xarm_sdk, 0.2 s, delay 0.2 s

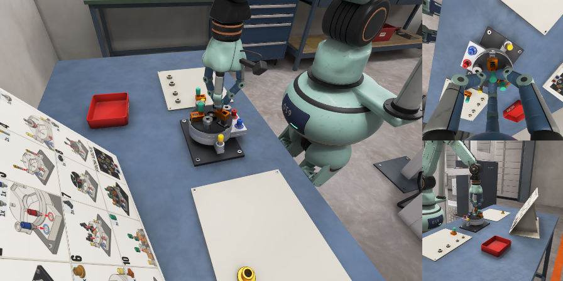R 388 93 146, 0 0 -100, 100 -1 0, 10, tips 0 -12 146, 12 7 146, -11 6 146. Base. Camera 565 538 453, -25 -69 -68, -95 30 4
arm.set_servo_cartesian([388.3, 92.7, 145.6, 179.8, 0.2, 89.4])
arm.set_gripper_position(59)
arm.move_thumb(0.0, -12.2, 146.0)
arm.move_index(12.1, 6.6, 146.1)
arm.move_middle(-11.1, 6.3, 145.9)
base.move(0.0, 0.0, 0.0)

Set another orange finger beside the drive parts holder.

arm.set_servo_cartesian([376.2, 132.9, 161.8, 179.7, 0.2, 71.9])
arm.set_gripper_position(0)
arm.move_thumb(0.0, -3.3, 141.0)
arm.move_index(-1.5, -0.8, 138.0)
arm.move_middle(0.9, -0.7, 138.9)
